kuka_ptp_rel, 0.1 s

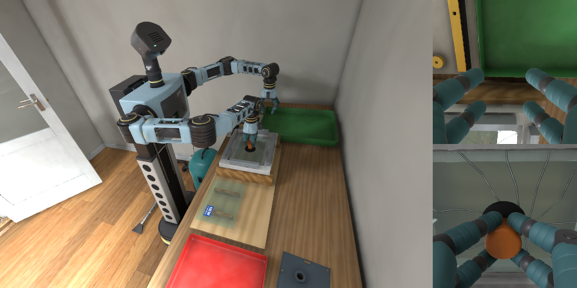R joints 90 0 -96 73 94 -85 -16, 452 77 120, -3 0 -100, 1 100 -1, 3, tips 20 -10 129, 19 10 130, -19 11 130, -19 -13 130. L joints 92 61 -88 93 -89 94 33, 502 321 180, 0 0 -100, 100 0 0, 38, tips 19 27 131, 19 -27 131, -19 -27 131, -19 27 131. Torso joints 735. Base. Camera 623 -715 756, -33 72 -61, 94 33 -11

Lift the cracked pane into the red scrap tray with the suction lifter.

R: PTP_REL {A1 0.85, A2 0.22, A3 0.80, A4 0.42, A5 0.53, A6 -0.96, A7 0.21}
R: GRIP(0.0)
L: PTP_REL {A1 0.04, A2 0.11, A3 0.02, A4 0.24, A5 0.00, A6 0.03, A7 0.13}
L: GRIP(38.0)
